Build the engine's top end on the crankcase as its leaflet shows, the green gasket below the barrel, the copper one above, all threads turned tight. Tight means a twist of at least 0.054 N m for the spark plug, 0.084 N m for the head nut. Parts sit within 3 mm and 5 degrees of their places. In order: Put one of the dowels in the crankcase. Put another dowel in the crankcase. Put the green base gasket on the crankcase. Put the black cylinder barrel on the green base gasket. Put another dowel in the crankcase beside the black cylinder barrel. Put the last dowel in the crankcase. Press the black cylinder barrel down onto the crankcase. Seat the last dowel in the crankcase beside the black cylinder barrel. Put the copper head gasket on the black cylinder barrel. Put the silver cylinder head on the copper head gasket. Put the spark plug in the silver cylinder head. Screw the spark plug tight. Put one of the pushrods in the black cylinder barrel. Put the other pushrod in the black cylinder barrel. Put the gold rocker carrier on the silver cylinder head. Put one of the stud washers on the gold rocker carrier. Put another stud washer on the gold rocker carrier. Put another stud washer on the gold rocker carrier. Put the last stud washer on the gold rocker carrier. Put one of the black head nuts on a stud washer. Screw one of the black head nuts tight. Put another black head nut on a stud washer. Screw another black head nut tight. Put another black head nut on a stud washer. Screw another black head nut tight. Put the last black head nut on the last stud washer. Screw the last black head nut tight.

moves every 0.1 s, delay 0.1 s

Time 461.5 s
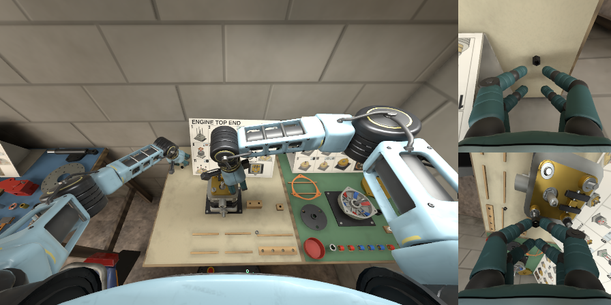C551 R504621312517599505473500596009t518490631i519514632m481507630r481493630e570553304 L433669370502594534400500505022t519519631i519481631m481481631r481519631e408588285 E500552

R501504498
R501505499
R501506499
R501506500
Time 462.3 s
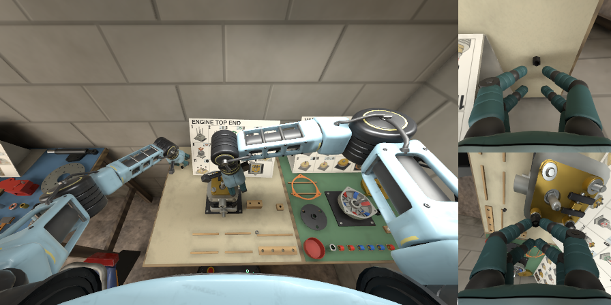C551 R504624312517599504473500596009t518489631i519514632m481507630r481493630e570555304 L433669370502594534400500505022t519519631i519481631m481481631r481519631e408588285 E500552

hold
Rt500507497i500492497m500496498r500504498
Ri500491497m500495498r500505498
Rt500508496i500489496m500494497r500506497
R502500498500513500500t500512495i500484494m500489495r500511495
R502500495500535500500t500514494i500481492m500486493r500514493
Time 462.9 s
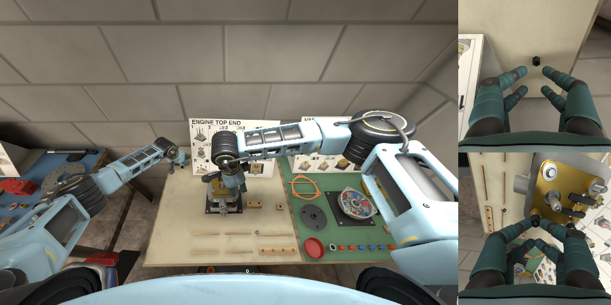C551 R504624312516599504473500596008t518489631i519514631m481507629r481494629e570555304 L433669370502594534400500505022t519519631i519481631m481481631r481519631e408588285 E500552

R502500493500555500500
R500500491500568500500
R499500491500573500500r500513493
R497500491500574500500
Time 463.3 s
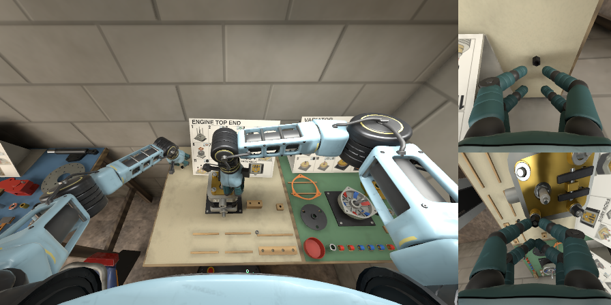C551 R504624310516599494532500595007t518490631i519513631m481506629r481495629e570557304 L433669370502594534400500505022t519519631i519481631m481481631r481519631e408588285 E500552

R496500492500574500500
R494500494500574499500
R493500495500575500500
R493500497499575500500
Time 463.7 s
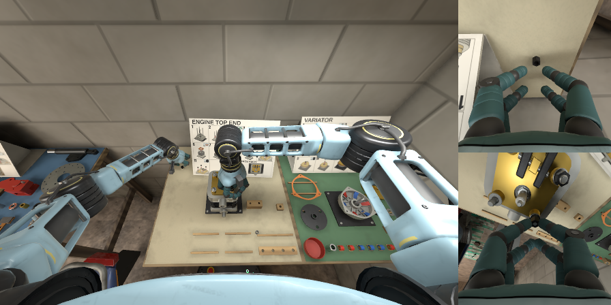C551 R502625307507599485592500540007t518489631i519513631m481506629r481495629e573561303 L434669370502594534400500505022t519519631i519481631m481481631r481519631e408588285 E500552

R493500499499575500500
R493500501499575500500t500513494i500483493m500488494r500512494e511503496
R493500503500575500500
R494500504500575500500
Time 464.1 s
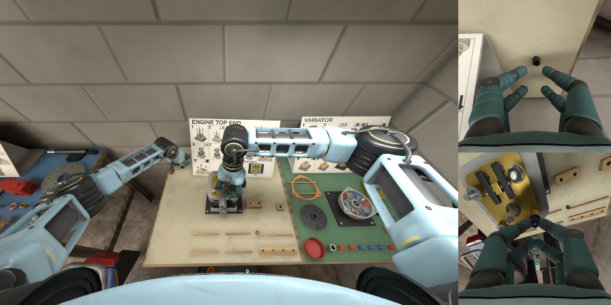C551 R498625307493599485591500458007t518489631i519513631m481506629r481495629e577563301 L434669370502594534400500505022t519519631i519481631m481481631r481519631e408588285 E500552

R496500506500574501500
R498500507500574501500
R500500504499549501500t500507497i500492497m500494497r500506497
R501500498499503500500t501500500i500499500m500499500r500501500
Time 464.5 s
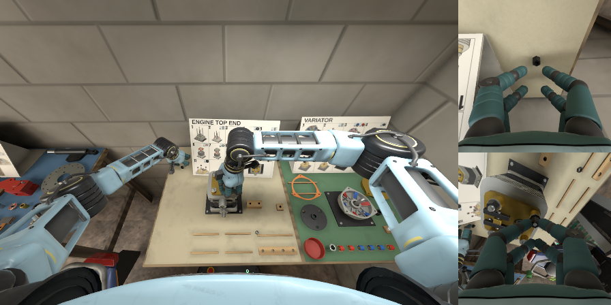C551 R496625310484599495531500405007t518489631i519513631m481506629r481495629e580564300 L433669370502594534400500505022t519519631i519481631m481481631r481519631e408588285 E500552

R504500493500460500500t500498500i500502500m500502500r500498500
R506500490500435500500t500496500i500504500m500504500r500496500
R508500491500425500500t500495499i500506499m500507500r500493500
R509499492500423500500m500507501r500492501
